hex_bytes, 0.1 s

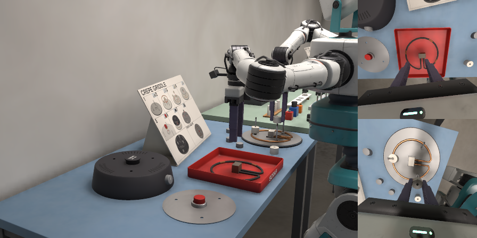R 405 391 1540, 0 100 0, 90 0 -44, 33. L 185 363 1206, 0 100 0, 39 0 92, 52. Base. Camera 502, 0 25 97, 100 0 0

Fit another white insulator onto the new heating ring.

80780081B800800800FFF800800800800800800974800800800
